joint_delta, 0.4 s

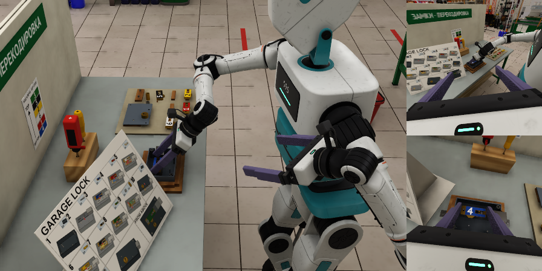R joints 69 27 -84 111 -149 94 90, 535 -98 53, 63 -12 -77, -17 -99 1, 77. L joints -28 51 80 143 -49 81 -10, 274 247 319, 53 -75 -41, -78 -62 13, 128. Torso joints 388. Base. Camera 573 1113 1043, -13 -80 -59, -99 16 0

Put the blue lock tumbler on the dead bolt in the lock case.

R490500493493488490503490 B500500500
